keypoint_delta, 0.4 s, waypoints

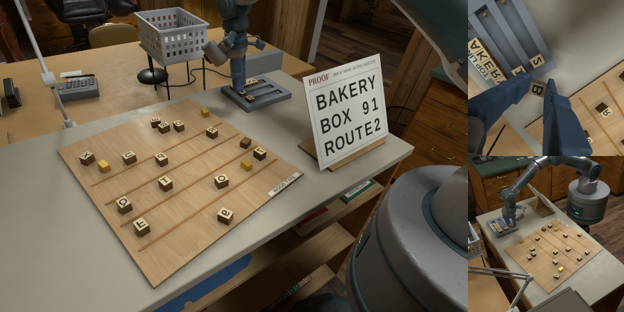R 28 433 833, 9 100 -1, -21 1 -98, 27. Base. Camera 514, 2 66 75, 100 -3 0

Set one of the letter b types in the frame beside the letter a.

R561504599487499510532500528 B500500500
